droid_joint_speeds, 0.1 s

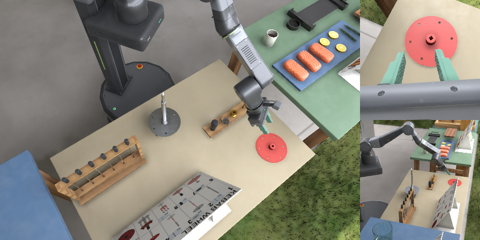R joints 19 73 50 30 21 139, 798 -276 115, 63 -3 -78, -5 -100 -1, 46. Torso joints 527. Base. Camera 587 -812 1000, -13 43 -89, 93 36 3

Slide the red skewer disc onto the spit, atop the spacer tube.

[-0.04, 0.60, -0.98, -0.64, 0.30, 0.78, 0.58, 0.000, 0.000, 0.000, 0.00]
